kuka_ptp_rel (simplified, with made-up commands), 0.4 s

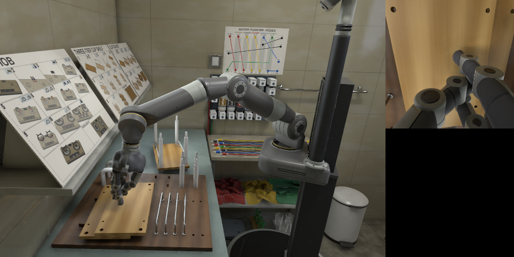R joints -48 55 0 54 -25 76 7, 573 554 105, 11 5 -99, 92 36 12, 0, tips 0 27 169, 30 13 189, 0 40 190, -30 13 189. Torso joints 693. Camera 68 1226 647, 34 -88 -33, -93 -37 3

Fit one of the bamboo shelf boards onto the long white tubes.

PTP_REL {A1 0.00, A2 0.09, A3 0.00, A4 -0.11, A5 -0.01, A6 0.06, A7 -0.02}
GRIP(152.3)
SET_thumb({thumb_x 0.0, thumb_y -149.9, thumb_z -1.8})
SET_index({index_x 0.0, index_y 96.9, index_z -26.0})
SET_middle({middle_x 0.0, middle_y 84.3, middle_z -29.8})
SET_ring({ring_x 0.0, ring_y 96.8, ring_z -26.0})
